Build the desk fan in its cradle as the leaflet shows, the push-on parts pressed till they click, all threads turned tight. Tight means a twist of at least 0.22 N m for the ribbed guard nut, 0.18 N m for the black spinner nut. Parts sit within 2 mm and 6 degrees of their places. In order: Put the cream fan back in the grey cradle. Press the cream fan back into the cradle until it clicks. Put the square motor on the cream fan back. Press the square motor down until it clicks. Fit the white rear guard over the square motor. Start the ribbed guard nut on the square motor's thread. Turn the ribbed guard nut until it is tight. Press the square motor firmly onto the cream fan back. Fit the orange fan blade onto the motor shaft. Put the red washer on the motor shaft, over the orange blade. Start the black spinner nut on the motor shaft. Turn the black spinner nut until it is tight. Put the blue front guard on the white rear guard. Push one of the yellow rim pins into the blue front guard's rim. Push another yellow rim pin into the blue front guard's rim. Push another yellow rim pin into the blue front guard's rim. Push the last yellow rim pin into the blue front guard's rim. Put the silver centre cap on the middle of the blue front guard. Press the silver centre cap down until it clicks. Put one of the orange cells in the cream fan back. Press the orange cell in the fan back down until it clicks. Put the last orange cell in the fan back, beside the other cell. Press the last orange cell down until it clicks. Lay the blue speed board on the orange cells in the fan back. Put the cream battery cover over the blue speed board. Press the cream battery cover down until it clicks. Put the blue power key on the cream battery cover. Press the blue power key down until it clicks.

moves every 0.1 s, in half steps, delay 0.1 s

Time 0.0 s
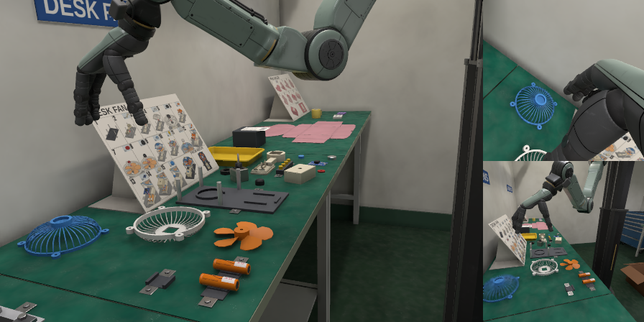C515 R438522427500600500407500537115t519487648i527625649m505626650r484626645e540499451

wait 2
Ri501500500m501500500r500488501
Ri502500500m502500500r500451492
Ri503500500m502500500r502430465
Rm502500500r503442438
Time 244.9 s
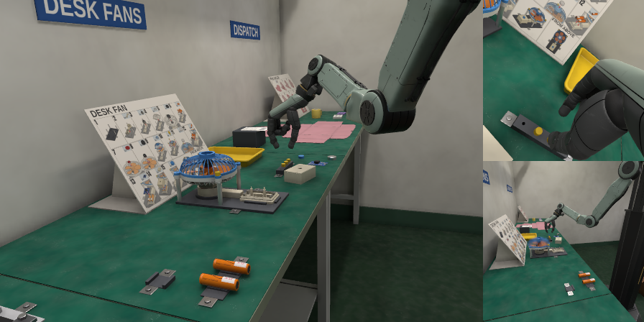C515 R531566551500600500407500537015t519532649i520580650m508552590r487548580e582532465

hold
R497522493
R496546488
R496556488
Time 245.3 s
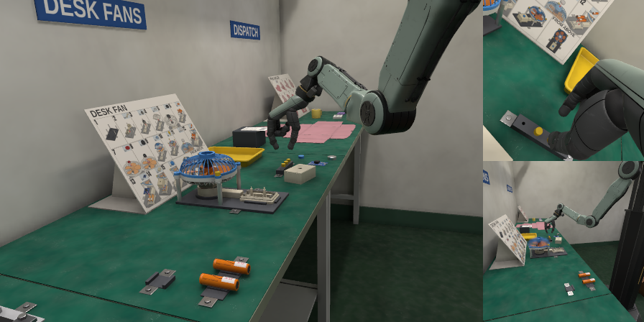C515 R531570551500600500407500537015t519532649i520580650m508552590r487548580e582533463

R498552492
R499542495
R499530497
R500516500
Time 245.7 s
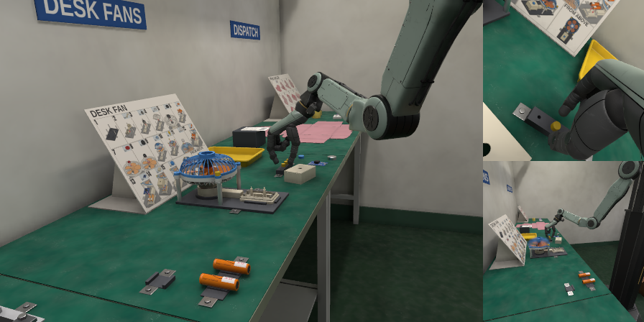C515 R530580549500600500407500537015t519532649i520580650m508552590r487548580e583534460

R500504500
hold
hold
Rt500501500i500497500
Rt500505500i500494500
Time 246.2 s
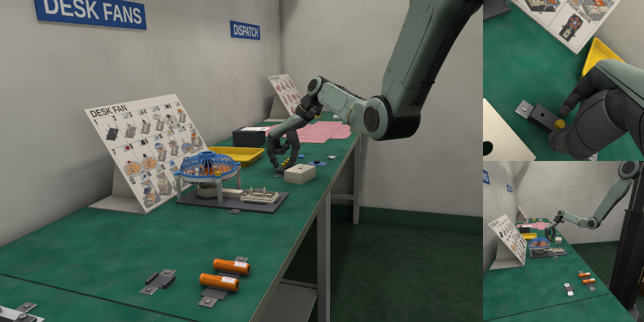C515 R530581549500600500407500537014t519532649i520580650m508552590r487548580e583534460

Ri501493500
Rt500504500i501493500
Rt500504500i501493500
Rt500504500i500499499
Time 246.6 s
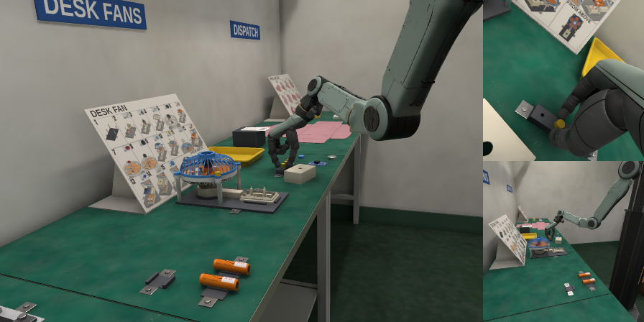C515 R530581549500600500407500537006t520538649i521573651m508552590r487548580e583534460

Rt500501500
Rt500506498i501489497m500500498r500500499
Rt500505498m500500497r500501497
Ri501490498m500500497
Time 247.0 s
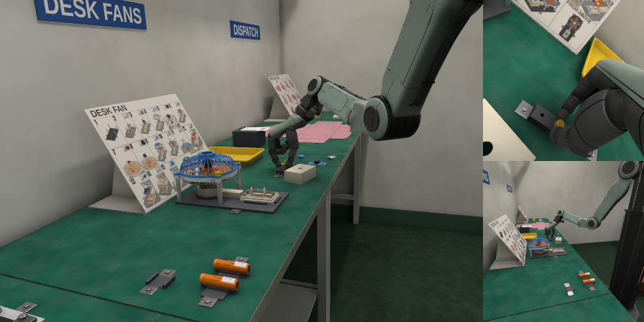C515 R530581549500600500407500537001t519540648i521569650m508552588r487549578e583534460

Rt500505499i501492498m500500497r500501497
Rt501506499i501492498m500500497r500500497
Rt501508498i501491497m500500497
R503500499t501509498i502489497m500500497r500500498
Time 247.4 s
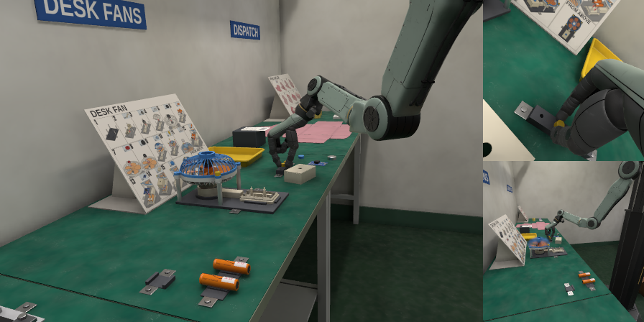C515 R530581549500600500407500537001t519541648i522568650m508552584r487549574e583534460

R503488499t501510497i502488496r500501498
R501472498t501511497i502487496m500500498
R495456497t502512496i502486495m500500498r500500498
R485452491500496500500t502514496i502485495m500500498r500500498
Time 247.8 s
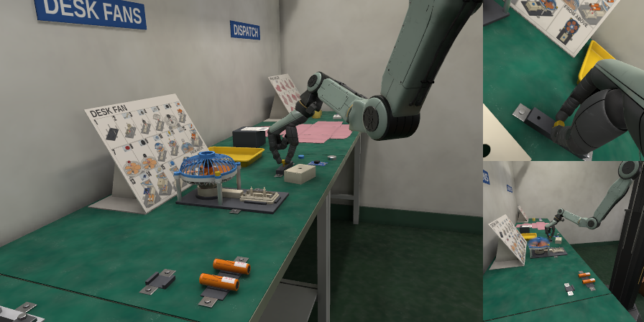C515 R530574549500600500407500537000t519541648i522567650m508553581r487550572e582534461

R455456477500484500500t502512497i502488496m500500497r500501497
R425464461499474502500t502510497i502490496m501500496r500501497
R410470455499470502500i502490497
R407472453499470502500m500501497r500501498
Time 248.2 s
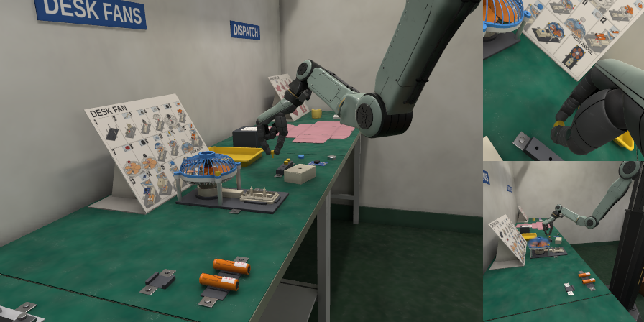C515 R513566540499600500402499518000t519541648i522568650m509553577r487551569e577532462

R408472451499470502500t502512497i501488496
R408472451501468503500t502514496i502485494
R410472452500468504500t502512497i502487496
R408470451498468503500t503511497i502489496
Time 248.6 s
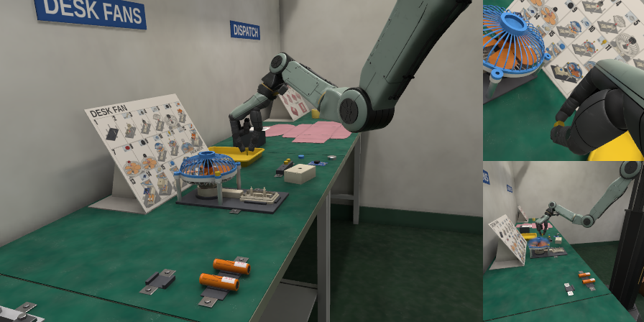C515 R493560529498600500400498494001t519541648i522567651m508554576r487552568e567528465

R408472451499468502500t503514496i502487495
R408472451499470502500t503516495i503484494
R410474452498470503500t503518494i503482493
R415478455500472504500t503520493i503480492
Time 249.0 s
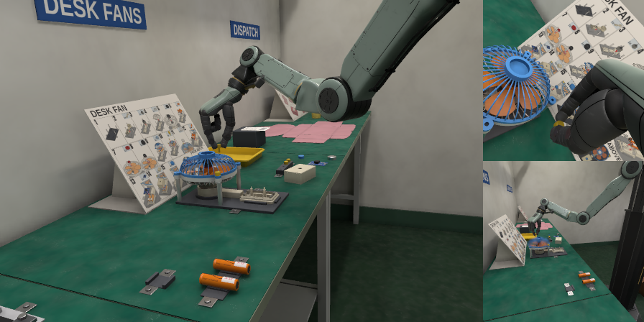C515 R473554519497600499404497471000t520541648i522567650m508554576r487552568e555521468

R439504470501480503500t503522492i503478491
R465528484499488502500
R488524493
hold
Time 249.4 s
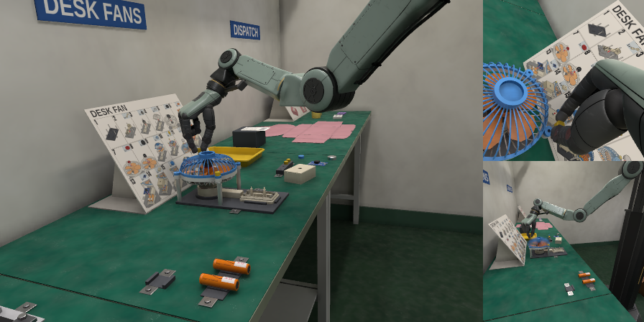C515 R466558515496600498407496463000t519541648i522567650m508554576r487552568e549517468

Rt504518494i504481493
R500500500t503511497i502487496m500501499r500500499
R500502500t503509498i502490497
R500508500
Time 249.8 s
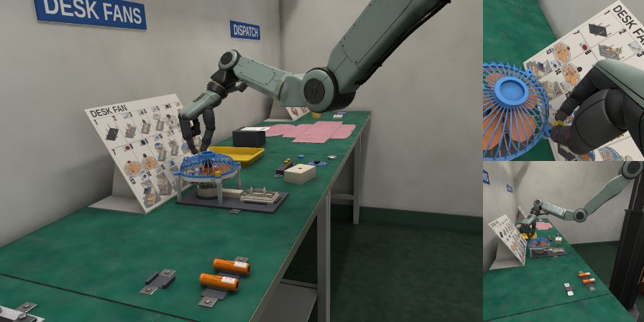C515 R466558515496600498407496463002t520540649i522568651m508555575r487552567e549518468

R501514498499498502500t502510497
R501514498
R500512500
R500506500
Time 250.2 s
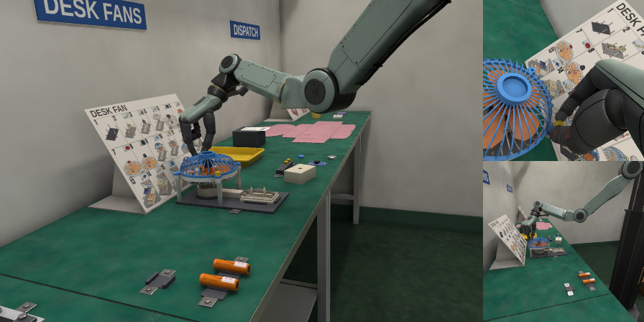C515 R466561515495600498407495463001t520541648i522568651m508555575r487552567e550518468

hold
hold
hold
R502506501498500499500
R502510501
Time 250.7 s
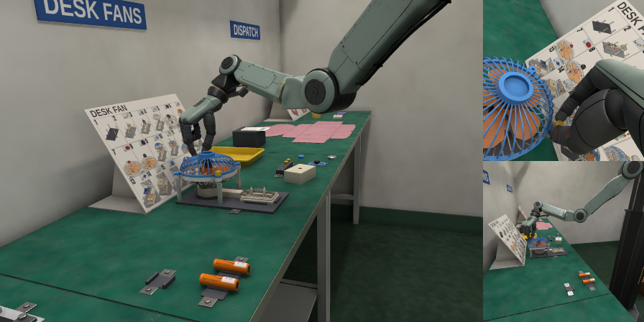C515 R466561515496600497407495463001t520541648i522568651m508555575r487552567e550518468

hold
R500506500t502512496i501487495m500499501r500500501
Rt503514496i502485494
Rt503516495i503483494
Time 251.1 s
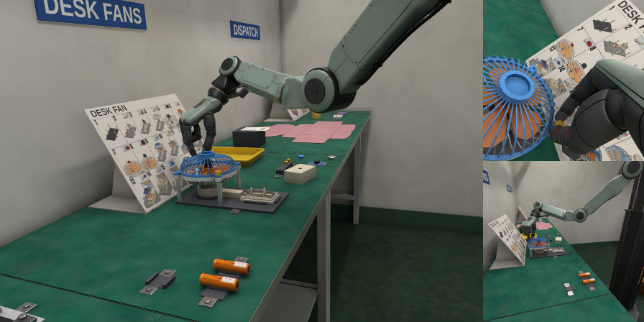C515 R466562515496600497407495462001t520541648i522567650m508554576r487552567e549518468

Rt503522492i504478491
Rt504533486i506467484
Rt505535484i506465481
R502506501t505528489i505471486m500500499r500500499
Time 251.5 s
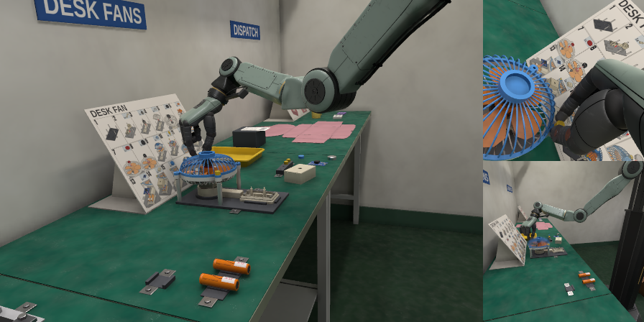C515 R466562515496600497407495463000t519542648i522567650m508554576r487552568e550518468

R502510501t505521493i504478491m500501498r500501498
R500512500t505517495i502482493
R500514500t505520493i499478490r499500500
R501518498t508522491i497474487m500500501
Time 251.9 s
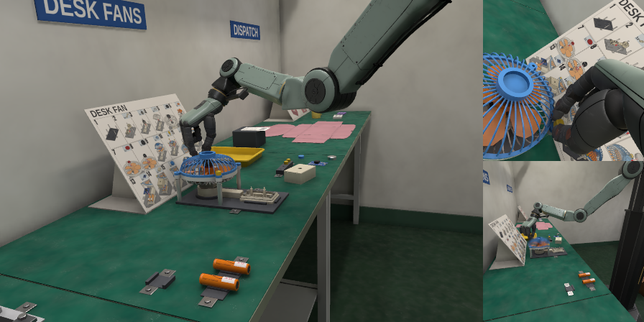C515 R466563515495600497407495463000t517542648i524567650m508555574r486552566e550518468

R500518500t510528489i504471486
R500518500t510532487i506469485r500500501
Rt509536484i507467482
R502506501
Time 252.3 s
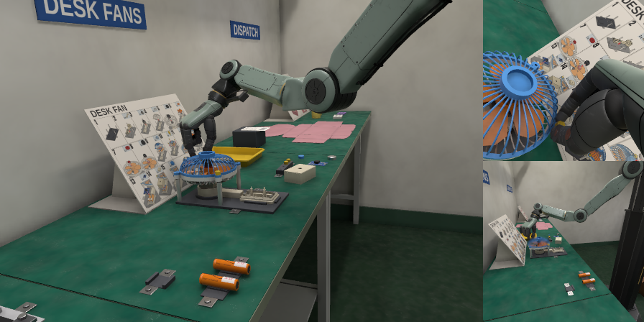C515 R466565515495600497407495463000t520541648i522566650m508555575r486552567e550518468

R502502501
R500500500
R500498500
hold
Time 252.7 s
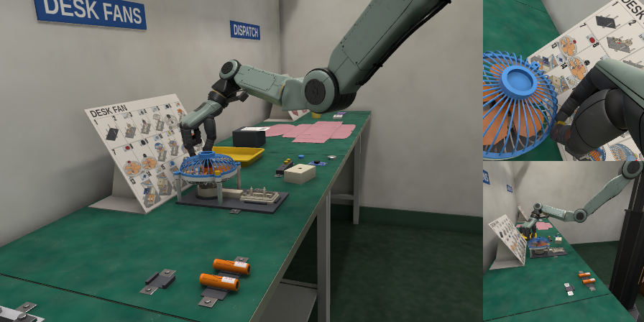C515 R466564515496600497407495463000t520541648i522566650m508555575r486552567e550518468

Rt506530488i505472487
Rt506523492i504479491m500500499r500501498
Rt505516495i502485495r500500499
Ri501484494
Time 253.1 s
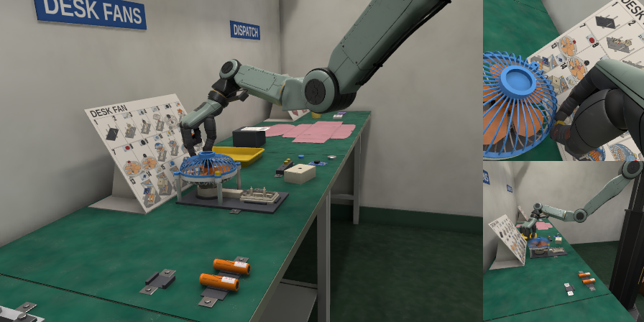C515 R466564515496600497407495463001t521541648i522567651m508555574r486552566e550518468

Rm500500501
R497500498
hold
R497500498
